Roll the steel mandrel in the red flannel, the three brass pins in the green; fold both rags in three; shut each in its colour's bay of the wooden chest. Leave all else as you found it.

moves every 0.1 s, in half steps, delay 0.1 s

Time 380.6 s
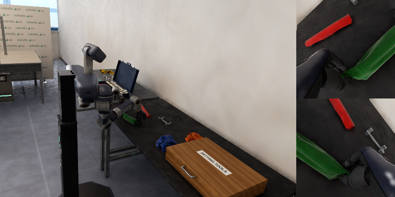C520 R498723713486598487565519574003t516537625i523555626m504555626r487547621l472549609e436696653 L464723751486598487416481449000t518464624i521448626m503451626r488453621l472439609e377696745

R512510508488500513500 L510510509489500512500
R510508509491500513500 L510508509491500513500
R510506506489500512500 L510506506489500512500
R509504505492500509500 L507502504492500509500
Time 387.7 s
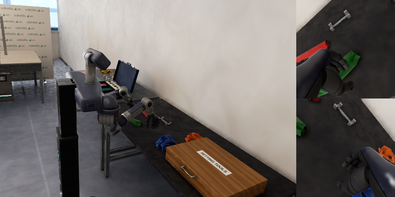C520 R520709669487598488570518569033t515523624i521570625m504571625r488571622l473573610e454689615 L481709710487598488416483449033t515477625i521429626m504429625r487429622l472427610e396689708

hold
hold
hold
hold
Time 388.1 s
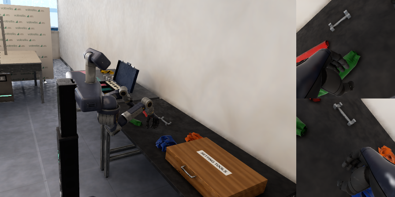C520 R520709668487598488570518569033t515523624i521570625m504571625r488571622l473573610e454689615 L482709709487598489416483449033t515477625i521429626m504429625r487429622l472427610e397689708

R509492487501496499500t500495500i500505500m500505500r500505500l500505500
R524484470503494497500
R537478455504490496500t500496500
R545474446507488495500
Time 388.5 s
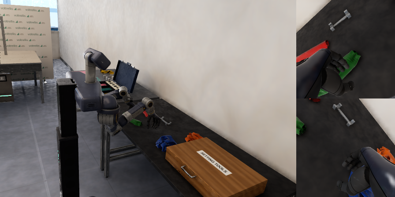C520 R524707664489599489568516572041t515519624i521575626m504575625r488575622l473577610e457689614 L482709710487598488416483449033t515477625i521429626m504429625r487429622l472427610e397689708

R549474442507486495500
R550478440505486494500
R552486442505486494500e537496498
R552492442504486496500e537494498
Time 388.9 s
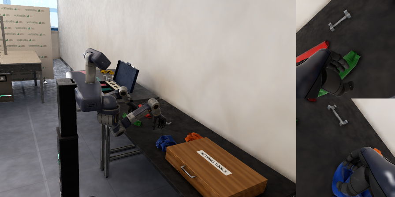C520 R535702652494600493561509579042t515519624i521575626m504576625r488576622l473577610e464689613 L482709710487598488416483449033t515477625i521429626m504429625r487429622l472427610e396689708

R551494443505486497500
R552498442505486497500
R553500440505484497500
R553502440505484497500
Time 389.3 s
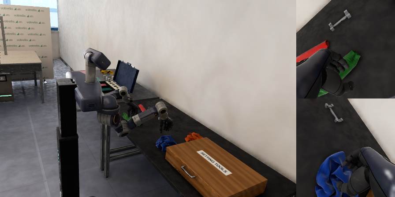C520 R547701640497600496552505586042t515519624i521575626m504576625r488576622l473577610e475688611 L482709710487598488416483449033t515477625i521429626m504429625r487429622l472427610e396689708

R552506442504484498500
R552508445504486498500
R541508454504488498500e540488488
R528506466503492497500
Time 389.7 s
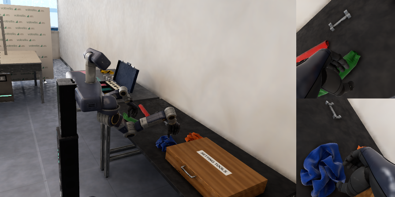C520 R559703628499600499541501591042t515519624i521575626m504576625r488576622l473577610e486686607 L482709710487598488416483449033t515477625i521429626m504429625r487429622l472427610e396689708

R515502484501496499500
R504500493
hold
hold
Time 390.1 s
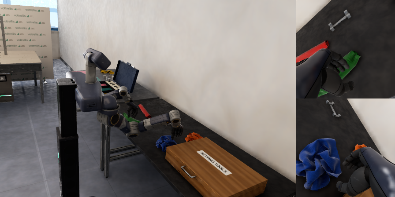C520 R562704625500600500538500592042t515519624i521575626m504576625r488576622l473577610e487686606 L482709710487598488416483449033t515477625i521429626m504429625r487429622l472427610e396689708

R500508500500494500500
R500516503500488500500
R500526503501482499500
R500534503501478499500
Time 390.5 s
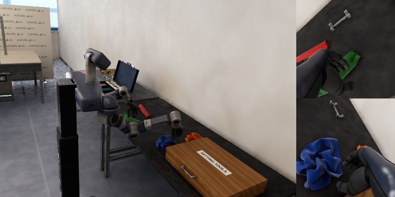C520 R562706626500600500533500595042t515519624i521575626m504576625r488576622l473577610e488686606 L482709710487598488416483449033t515477625i521429626m504429625r487429622l472427610e396689708

R500536500500482500500
R499534499500490500500
R498528496
R499520499
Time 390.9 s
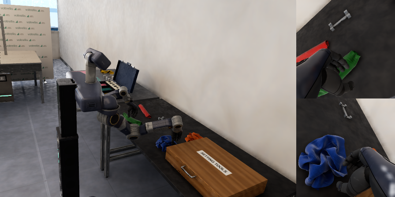C520 R562715626500600500522500598042t515519624i521575626m504576625r488576622l473577610e488689603 L482709710487598488416483449033t515477625i521429626m504429625r487429622l472427610e396689708

R499510499
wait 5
R500498497
hold
hold
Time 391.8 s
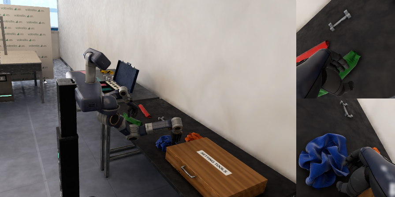C520 R562716627500600500522500598042t515519624i521575626m504576625r488576622l473577610e488689603 L482709710487598488416483449033t515477625i521429626m504429625r487429622l472427610e396689708

hold
Rt500506500i500495500m500495500r500495500l500497500
hold
Rt500506500i500494500m500495500r500495500
Rt500505500i500494500m500495500r500495500l500497500
Rt500504500i500494500m500495500r500495500l500496500
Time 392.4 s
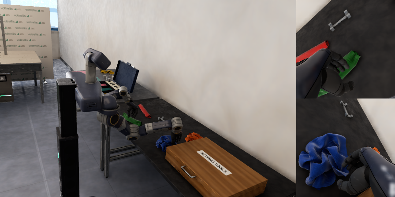C520 R562716627500600500522500598031t515524624i521570626m504570625r488570622l473575610e488689603 L482709710487598488416483449033t515477625i521429626m504429625r487429622l472427610e396689708

Rt500504500i500494500m500495500r500495500
Rt500504500i500494500m500495500r500494500l500496500
Rt500504500i500494500m500495500r500494500l500495500
Rt500504500i500494500m500495500r500494500l500495500
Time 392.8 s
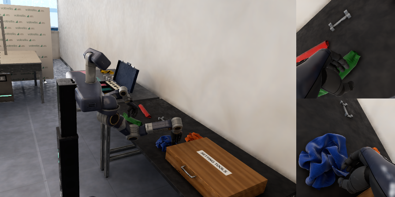C520 R562716627500600500522500598019t515529624i521562626m504564625r488564622l473570610e488689603 L482709710487598488416483449033t515477625i521429626m504429625r487429622l472427610e396689708

Rt500504500i500494500m500495500r500494500l500494500
Rt500504500i500494500m500495500r500494500l500494500
Rt500504500i500494500m500494500r500494500l500494500
Rt500505500i500494500m500494500r500494500l500494500
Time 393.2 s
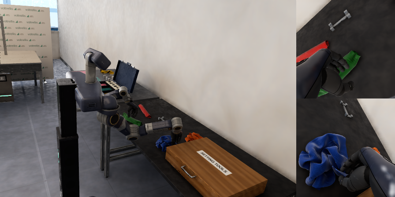C520 R562716627500600500522500598008t515534624i521555626m504558626r488556622l472563610e488689603 L482709710487598488416483449033t515477625i521429626m504429625r487429622l472427610e396689708

Rt500505500i500493499m500494500r500494500l500494500
Rt500505500i500494499m500494500r500494500l500494500
Rt500505500m500494500r500495499l500494499
Rt500507500m500495500l500494499
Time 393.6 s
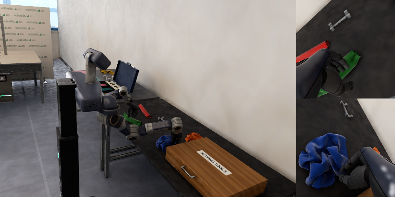C520 R562716627500600500522500598000t515537625i521551626m504551626r487549622l472555610e488689603 L482709710487598488416483449033t515477625i521429626m504429625r487429622l472427610e396689708

Rt500508499l500494500
Rt501509497m500497498
Rt502517494i499491497m501495497
Rt502523491i498487495m501493496
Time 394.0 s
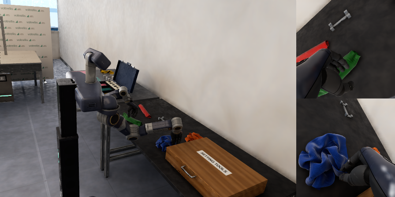C520 R562716627500600500522500598000t515539626i522551626m504549626r487547621l472549610e488689603 L482709710487598488416483449033t515477625i521429626m504429625r487429622l472427610e396689708

Rt503524490i498486494m501492496
hold
Rt503524490
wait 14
R499484499501502499500 L502492494504498496500t500508500i500492500m500492500r500492500l500492500
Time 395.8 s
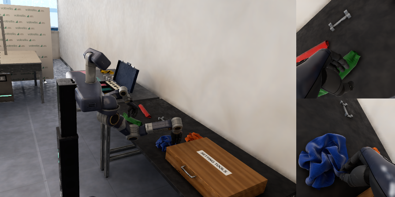C520 R562716627500600500522500598000t514540625i521551626m504548626r487547621l472548610e488689603 L482709710487598488416483449033t515477625i521429626m504429625r487429622l472427610e396689708

R497466500505504497500 L505484494506498490500t500514500i500486500m500486500r500488500l501489500
R496448504510506498500e499484516 L509476492510496482500r500488500
R498438506513508498500e501478520 L511472491511494478500l501494499
R498432509514510496500 L512472489514494478500l500496499
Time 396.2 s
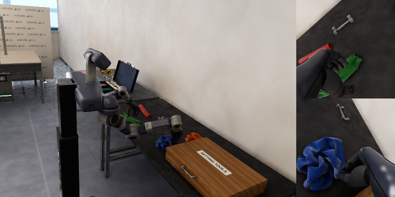C520 R562708628502600505526494597000t514540625i521551626m504548626r487547621l472548610e488686606 L484705709497600494416494446058t515489625i521417626m504417625r487417622l473417610e395691706

R496432510514510496500 L513474488514494478500
R496432510514510496500 L513472488513494477500
R496434510514512496500 L513474488510494477500
R495434514515516495500 L513474488503492476500
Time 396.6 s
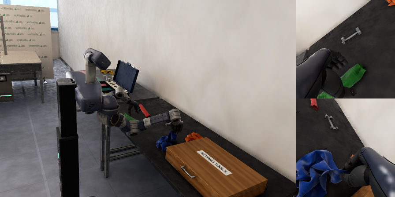C520 R561693631506599515533484593000t514540625i521551626m504548626r487547621l472548610e488682609 L488699707514599504419514442061t515491625i521416626m504416625r487416622l473413609e394695701

R495434517518520495500e486480525 L513474488494492476500
R495434517520520496500e482480527 L513476488493492478500
R494436519520522496500e482482524 L513476488494490476500
R495436520520522496500e477484523 L512476487493490475500
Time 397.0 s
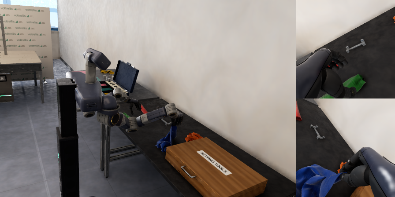C520 R561678635512595527545470584000t514540625i521551626m504548626r487547621l472548610e484679614 L492694705531595503427526437061t515491625i521416626m504416625r487416622l473413609e394700695

R494436522518522495500e476484521 L513476485492490476500
R494436522519522493500e474486520 L515478484493490478500
R496438523519522493500e474486520 L515480484494490476500
R496436523520522496500e474482520 L513480485494490476500
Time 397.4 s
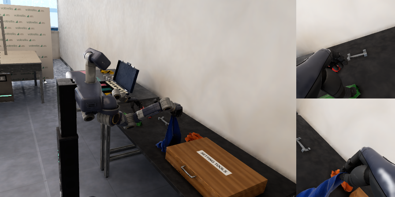C520 R560666640520591537556458572000t514540625i521551626m504548626r487547621l472548610e480676618 L495689703546589501436533431061t515491625i521416626m504416625r487416622l473413609e395704690

R496436523520522496500e476480518 L513478485493492475500
R498436520518520495500e474484517 L515480484492492476500
R498438520518520495500e478482515 L515482484490492478500e508516464
R500438518515518495500e481480515 L515482486485496478500
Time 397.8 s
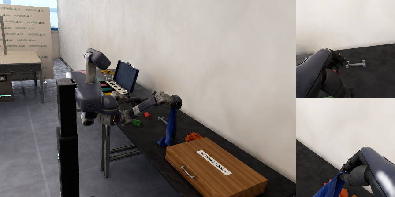C520 R560650647531583546565446553000t515540625i521551626m504548626r487547621l472548610e473671623 L500684699563578499449540424061t515491625i521416626m504416625r487416622l473413609e396710678

R500438518512514495500e487476515 L515484489479500479500
R502436518512514495500 L515484489478502480500
R502438518514514496500 L516484488476502482500
R502438518514514496500 L516486485476502482500
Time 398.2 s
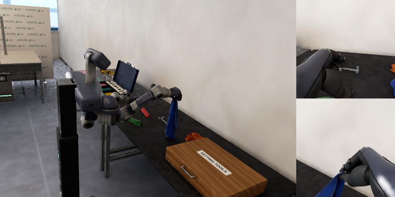C520 R561636652539577550569439539000t515540625i521551626m504548626r487547621l472548610e470665626 L504680697574566488456535418061t515491625i521416626m504416625r487416622l473413609e398711674

R504438517514514496500 L515486486478502480500
R504436517512514495500 L516486488478500480500
R504436517512514495500e489466512 L516488488478500480500
R507438517514514496500 L516488485478502480500
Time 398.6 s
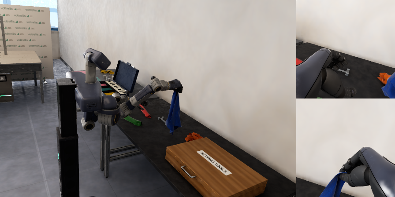C520 R563624656546571553571435527000t515540625i521551626m504547626r487547621l472548610e470661628 L507677694582554478459527413061t515491625i521416626m504416625r487416622l473413609e399713670

R507440517513512498500 L515488486478502480500
R505450512508510497500 L512492489482502484500
R505466507508508497500 L508494491487500488500
R501482501
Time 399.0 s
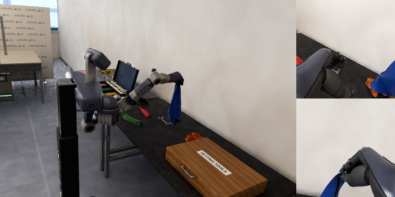C520 R565610660553565554571431514000t515540625i521551626m504547626r487547621l472548610e469653630 L512675692588536469461518410061t515491625i521416626m504416625r487416622l473413609e401714663

L501498496499500499500
hold
hold
hold
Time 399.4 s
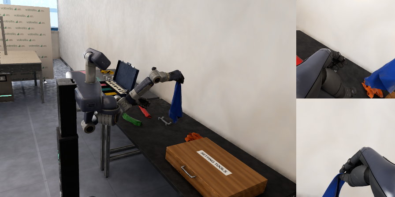C520 R565609661554564555571430512000t515540625i521551626m504547626r487547621l472548610e469653630 L512674691589534468461516409061t515491625i521416626m504416625r487416622l473413609e401714663

hold
hold
hold
R498500496
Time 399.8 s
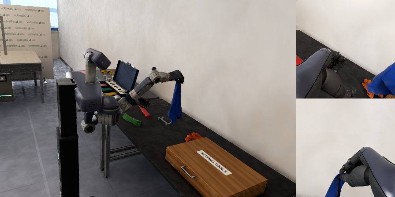C520 R565609661554564555571430512000t515540625i521551626m504547626r487547621l472548610e469653630 L512674691589534468461516409061t515491625i521416626m504416625r487416622l473413609e401714663

hold
hold
hold
hold
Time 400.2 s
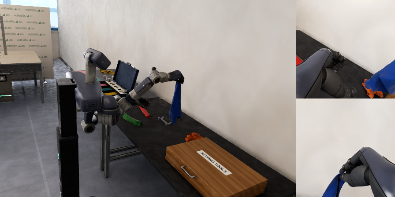C520 R565609661554564555571430512000t515540625i521551626m504547626r487547621l472548610e468653630 L512674691589534468461516409061t515491625i521416626m504416625r487416622l473413609e401714663

hold
hold
hold
hold
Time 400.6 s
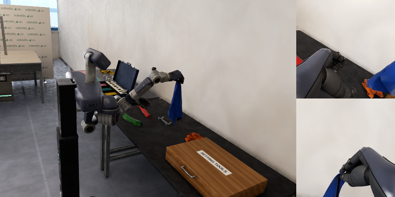C520 R565609661554564555571430512000t515540625i521551626m504547626r487547621l472548610e468653630 L512674691589534468461516409061t515491625i521416626m504416625r487416622l473413609e401714663

hold
hold
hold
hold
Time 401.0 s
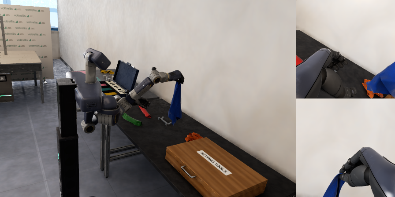C520 R565609661554564555571430512000t515540625i521551626m504547626r487547621l472548610e468653630 L512674691589534468461516409061t515491625i521416626m504416625r487416622l473413609e401714663

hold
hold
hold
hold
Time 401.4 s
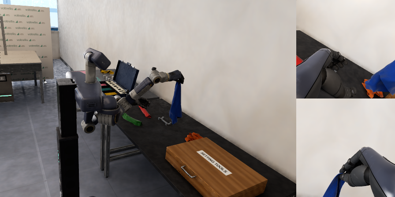C520 R565609661554564555571430512000t515540625i521551626m504547626r487547621l472548610e468653630 L512674691589534468461516409061t515491625i521416626m504416625r487416622l473413609e401714663

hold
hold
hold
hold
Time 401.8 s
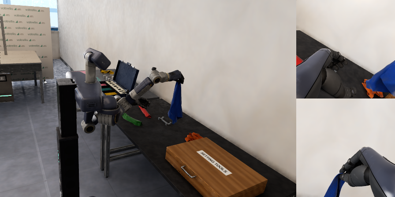C520 R565609661554564555571430512000t515540625i521551626m504547626r487547621l472548610e469653630 L512674691589534468461516409061t515491625i521416626m504416625r487416622l473413609e401714663

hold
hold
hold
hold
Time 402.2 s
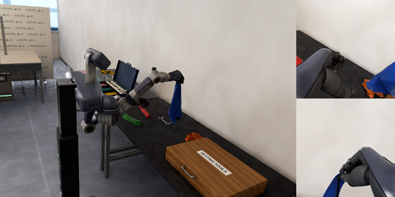C520 R565609661554564555571430512000t515540625i521551626m504547626r487547621l472548610e468653630 L512674691589534468461516409061t515491625i521416626m504416625r487416622l473413609e401714663

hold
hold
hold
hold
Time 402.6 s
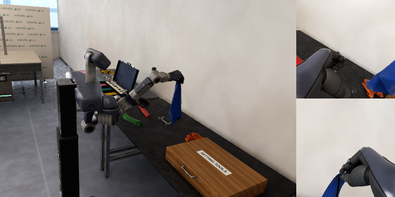C520 R565609661554564555571430512000t515540625i521551626m504547626r487547621l472548610e468653630 L512674691589534468461516409061t515491625i521416626m504416625r487416622l473413609e401714663

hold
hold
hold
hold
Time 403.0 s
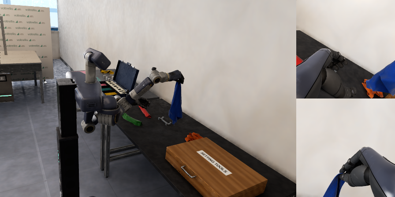C520 R565609661554564555571430512000t515540625i521551626m504547626r487547621l472548610e468653630 L512674691589534468461516409061t515491625i521416626m504416625r487416622l473413609e401714663

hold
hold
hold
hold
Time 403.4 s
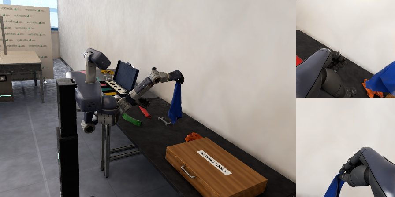C520 R565609661554564555571430512000t515540625i521551626m504547626r487547621l472548610e468653630 L512674691589534468461516409061t515491625i521416626m504416625r487416622l473413609e401714663

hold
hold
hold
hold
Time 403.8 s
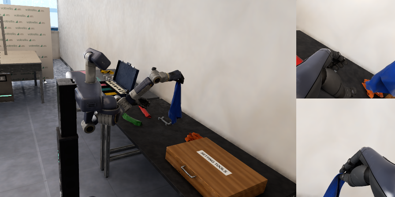C520 R565609661554564555571430512000t515540625i521551626m504547626r487547621l472548610e469653630 L512674691589534468461516409061t515491625i521416626m504416625r487416622l473413609e401714663

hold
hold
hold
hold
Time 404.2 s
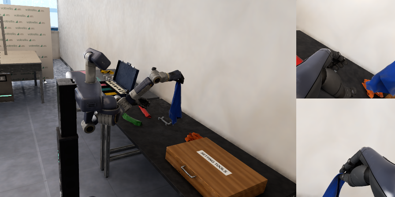C520 R565609661554564555571430512000t515540625i521551626m504547626r487547621l472548610e468653630 L512674691589534468461516409061t515491625i521416626m504416625r487416622l473413609e401714663

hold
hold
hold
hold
